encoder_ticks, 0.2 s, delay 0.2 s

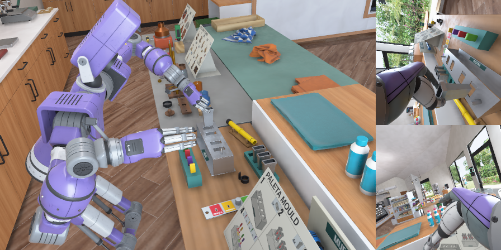R joints 19 57 62 121 -83 65 -137, 411 -383 481, 55 72 -43, 83 -38 42, 96, tips 15 -12 123, 21 106 124, 4 106 125, -13 107 122. L joints -15 102 25 128 52 -19 -18, 495 250 202, 67 17 -72, -24 97 0, 12, tips 15 -28 124, 15 -67 125, 7 -44 66, -10 -42 58. Torso joints 412. Base. Camera 506 -1047 926, -7 85 -53, 100 3 -8
2268,2702,2757,3422,1106,2788,490,96,15,-12,123,21,106,124,4,106,125,-13,107,122,1873,3208,2335,3509,2635,1832,1838,12,15,-28,124,15,-67,125,7,-44,66,-10,-42,58,412,0,0,2048

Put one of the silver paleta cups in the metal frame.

2268,2702,2757,3422,1106,2788,490,96,15,-12,123,21,106,124,4,106,125,-13,107,122,1816,3198,2352,3493,2590,1872,1867,0,15,-35,123,16,-61,124,6,-44,66,-10,-42,58,412,0,0,2048
